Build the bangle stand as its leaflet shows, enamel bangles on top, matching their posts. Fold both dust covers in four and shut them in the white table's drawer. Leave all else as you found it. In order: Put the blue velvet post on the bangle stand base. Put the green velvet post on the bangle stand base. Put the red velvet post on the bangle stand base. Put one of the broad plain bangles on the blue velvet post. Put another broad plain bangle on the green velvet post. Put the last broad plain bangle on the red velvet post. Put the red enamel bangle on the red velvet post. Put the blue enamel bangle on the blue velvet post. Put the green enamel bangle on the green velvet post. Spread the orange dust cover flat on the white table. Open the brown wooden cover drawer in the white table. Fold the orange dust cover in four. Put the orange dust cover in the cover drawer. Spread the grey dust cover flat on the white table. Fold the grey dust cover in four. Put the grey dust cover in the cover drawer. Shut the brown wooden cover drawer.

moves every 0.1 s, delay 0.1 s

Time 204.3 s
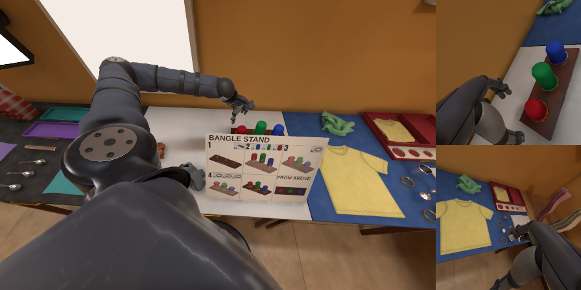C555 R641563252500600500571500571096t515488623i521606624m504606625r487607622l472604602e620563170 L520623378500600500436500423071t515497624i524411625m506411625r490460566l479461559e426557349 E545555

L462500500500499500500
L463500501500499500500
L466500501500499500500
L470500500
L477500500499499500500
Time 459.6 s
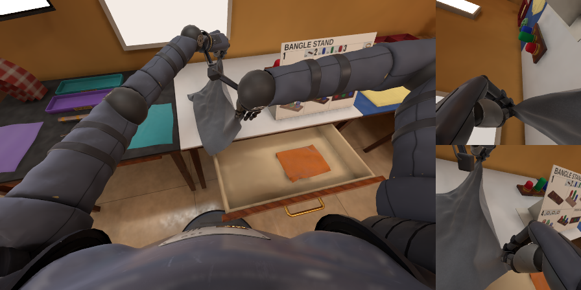C558 R518594340480598510548501588000t515544624i522552626m505549626r487547621l472549609e595535312 L502587424498578562414530458000t514453623i522448626m504455625r487453622l472451609e444564317 E497558

hold
R498495499 L496496500
R495490499 L493491499501500501500e490494501
R491484499501500501500 L490486498502501501500
R488481498501500502500 L487484498502501501500
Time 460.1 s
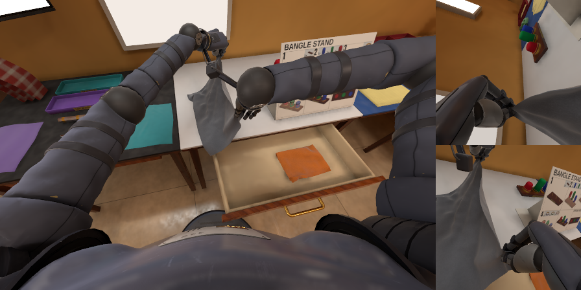C558 R516591340480598510548501588000t515544624i522552626m505549626r487547621l472549609e593533313 L500585424497578563414530459000t514453623i522448626m504455625r487453622l472451609e440562317 E497558

R487480497 L485484498502500501500
R487480497500501501500e488486502 L485483498502501502500
R486481498500501502500 L485483498
R486482498 L485483498502501501500
R486482497500501501500 L484485497502500502500
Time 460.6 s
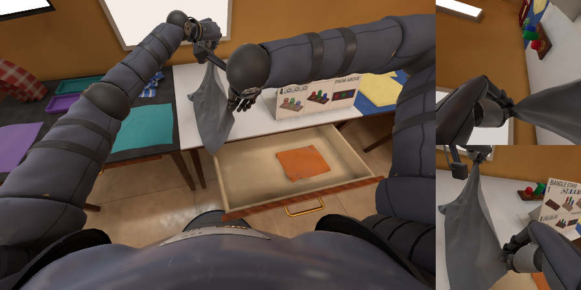C558 R509580339477597511549501587000t515544624i522552626m505549626r487547621l472549609e587527314 L492575423496575566413529461000t514453623i522448626m504455625r487453622l472451609e432560317 E497558

R485482497500501502500 L484486497502500502500
R484483497 L483485498502501501500
R484483497501500501500 L483485498501501501500
R484483497501501502500 L483484497
R484483498501501503500 L483484497
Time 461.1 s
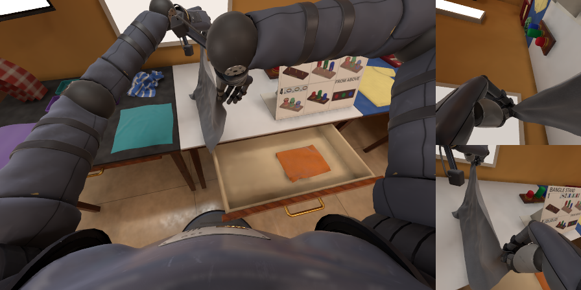C558 R500570337475596512549502587000t515544624i522552626m505549626r487547621l472549609e579522315 L482567422495573568411528463000t514453623i522448626m504455625r487453622l472451609e424558316 E497558

R484483497 L484485498
R484483497501501502500e485488499 L483485498
R483485497 L483485498
R482485497501501502500 L482486497
R481487497501501503500 L481488497
